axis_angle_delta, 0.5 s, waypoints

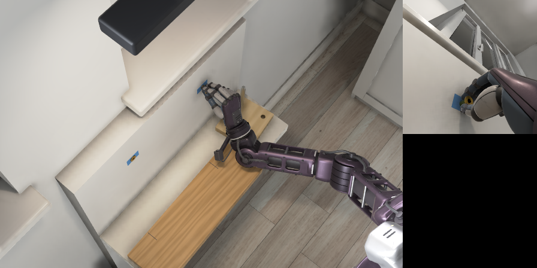R 659 -216 239, 100 -6 6, -7 -26 96, 4, tips 12 30 104, 20 47 105, 5 46 105, -8 36 47, -19 35 43. Base. Camera 189 351 1569, 27 -32 -91, -76 -65 0

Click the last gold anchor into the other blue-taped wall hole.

position: 0.0 0.0 0.0; rotation: -0.31 -0.62 -0.72 0.7; gripper: 0.1; thumb: 0.0 0.0 0.0; index: 0.0 0.0 0.1; middle: -0.1 0.0 -0.1; ring: 0.0 0.0 0.0; little: 0.0 0.0 0.1
base: 0.0 0.0 0.0
